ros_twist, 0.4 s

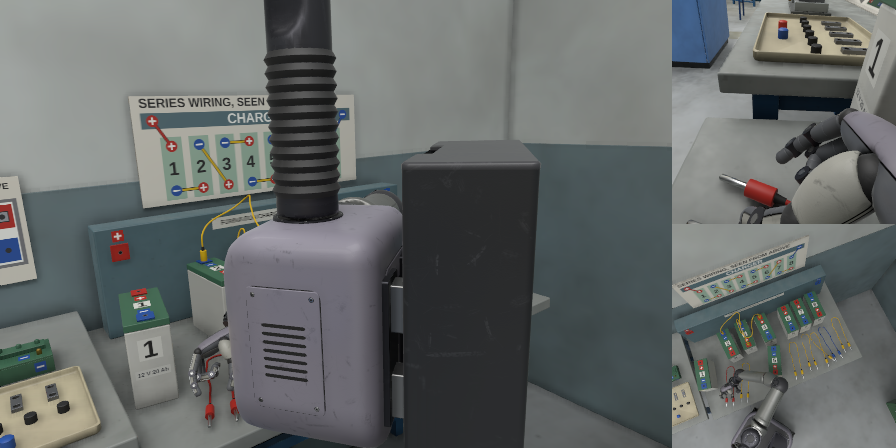R 332 -216 45, -36 60 -71, 85 52 0, 27, tips 12 12 104, 13 66 105, 5 37 62, -8 34 55. Base. Camera -119 422 503, 31 -92 -22, -95 -31 -4

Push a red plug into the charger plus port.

twist: {linear: {x: -0.001, y: -0.002, z: -0.005}, angular: {x: -0.01, y: 0.00, z: 0.01}}
gripper: {position: 0.027}
thumb: {thumb_x: 0.000, thumb_y: 0.000, thumb_z: 0.000}
index: {index_x: 0.000, index_y: 0.000, index_z: 0.000}
middle: {middle_x: 0.000, middle_y: 0.000, middle_z: 0.000}
ring: {ring_x: 0.000, ring_y: 0.000, ring_z: 0.000}
cmd_vel: {linear: {x: 0.000, y: 0.000}, angular: {z: 0.000}}
